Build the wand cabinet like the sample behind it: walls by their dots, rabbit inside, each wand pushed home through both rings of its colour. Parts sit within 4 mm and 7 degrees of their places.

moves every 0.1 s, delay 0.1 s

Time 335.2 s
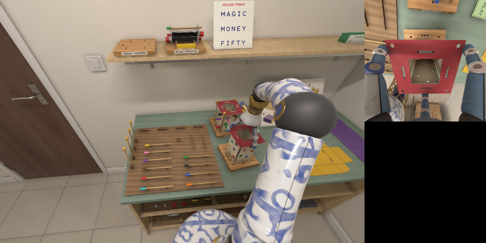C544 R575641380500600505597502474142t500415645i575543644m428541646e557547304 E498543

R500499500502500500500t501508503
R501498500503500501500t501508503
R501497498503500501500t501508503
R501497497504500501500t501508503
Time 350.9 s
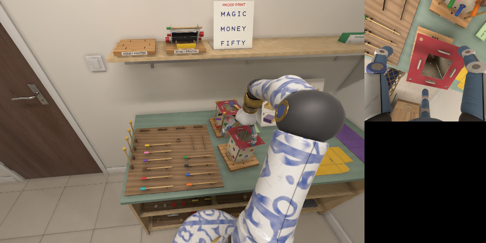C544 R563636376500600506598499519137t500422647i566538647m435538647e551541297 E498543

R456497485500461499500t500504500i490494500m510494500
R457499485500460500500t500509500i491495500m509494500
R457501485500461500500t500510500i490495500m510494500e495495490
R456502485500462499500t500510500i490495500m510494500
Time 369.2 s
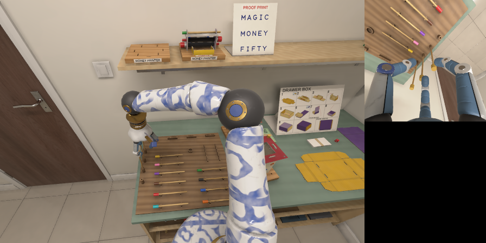C544 R451635351495600506403496477044t500470646i526515647m474515646e525553315 E498543

hold
R499501500
hold
hold
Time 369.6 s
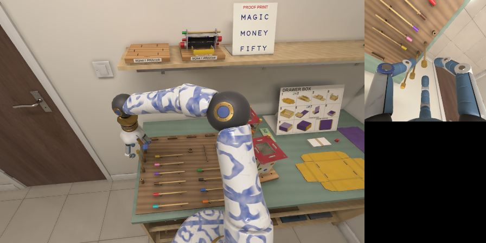C543 R447636351494600506403496477044t500470646i526515647m474515646e523554316 E498543

R500509502t500504500i496498500m503498500
R501517504500501501500
R500513503t500504500i496498500m503498500
R500504501t500504500i496498500m504498500
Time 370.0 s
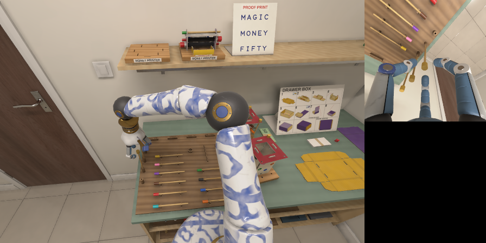C544 R447641352493600506403495478038t500474646i523513647m476514646e523556317 E498543

Rt500504500i496498500
Rt500504500i496498500m504498500
Rt500504500i496498500m504498500
Rt500504500i496497500
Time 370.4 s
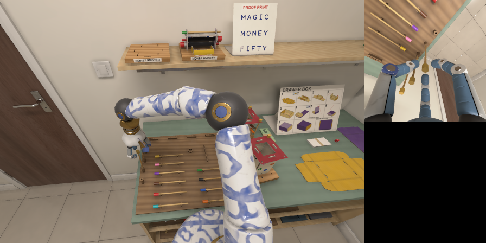C544 R447641352493600506403495478029t500478646i519511647m480512646e523556317 E498543

Rt500504500i496497500m504498500
Rt500504500i496497500m504498500
Rt500504500i495498500m504498500
Rt500504500i495498500m504498500
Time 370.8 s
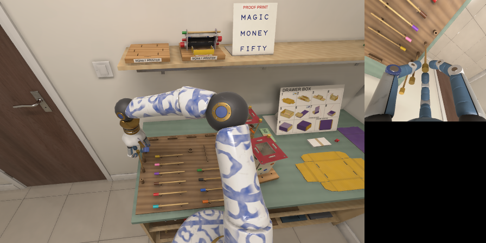C544 R447641352493600506403495478018t500483646i514508647m484509646e523556317 E498543

Rt500504500i495498500m504498500
Rt500504500i495497500m504497500
Rt500501500i498499499m500499500
Rt500504498i493496496m505496497
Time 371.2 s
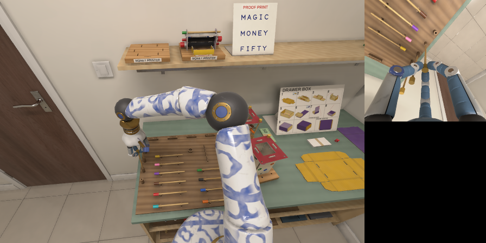C543 R447641352493600506403495478012t500486647i511507648m487508647e523556317 E498543

Rt500508495i489493492m511494493
Rt500511494i486491491m514492492
Rt500510495
Ri487492492m512493493
Rt500508496i489494493m510494494
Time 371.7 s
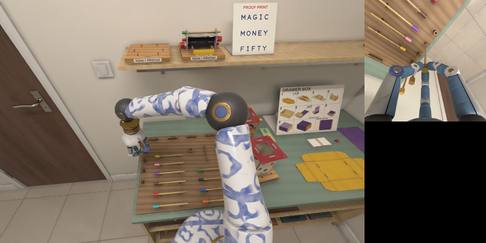C544 R447641352493600506403495478010t500487646i510506646m488507646e523556317 E498543

Rt500506497i491495495m508496496
R500497500
R500487500
R501477500
R505473500500502499500
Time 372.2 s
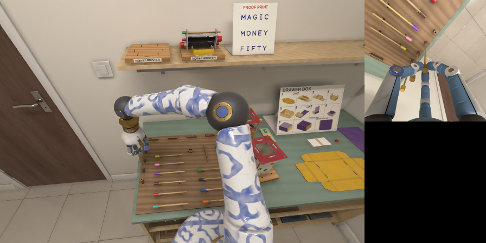C544 R447636352493600506403495478010t500487646i510506646m488507646e524554316 E498543

R512474501500504499500
R529478504500507500500
R545481505500510500500
R556483506499511500500e534481477
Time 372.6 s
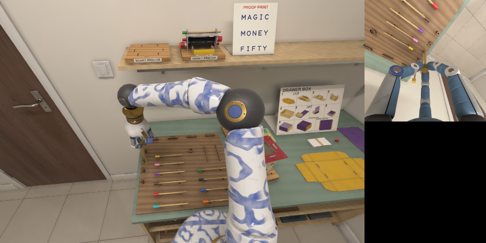C544 R459626354494600507401495488010t500487646i510506646m488507646e531547308 E498543

R559484507499511499500t500508496i489494494m510494495e534483475
R560484507499512499500t500509495i487493492m512493493e529484472
R561485507499513499500t500510495e524485470
R560485507499512499500i487492492e519487470
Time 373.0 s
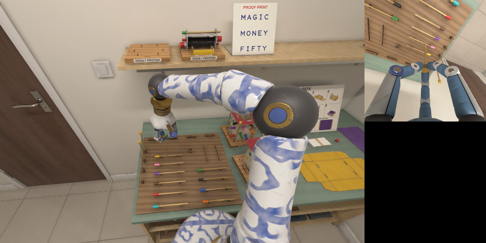C543 R485619357496600508400495506010t500487646i510506646m488507646e544540296 E498543

R560486507499512499500e515489471
R559486507500513499500e512491473
R560485507500514499500
R560485507500513500500
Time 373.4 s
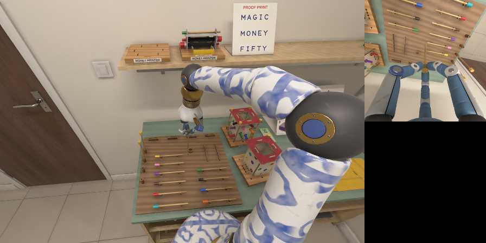C543 R510613360497600508403495525009t500487646i510506646m488507646e550536284 E498543

R560486507500513500500
R561485506500513499500
R560485506499513499500
R559485507500513499500
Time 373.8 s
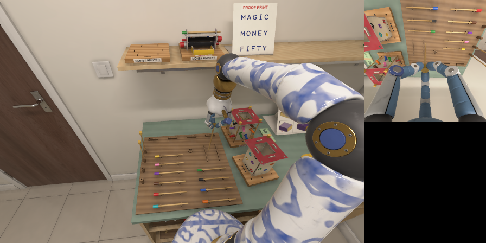C543 R536607363498600509410495543009t500487646i510506646m488507646e552535278 E498543

R560484507500513499500e516504500
R559483506500512499500
R559483507500511499500
R556484507500511499500
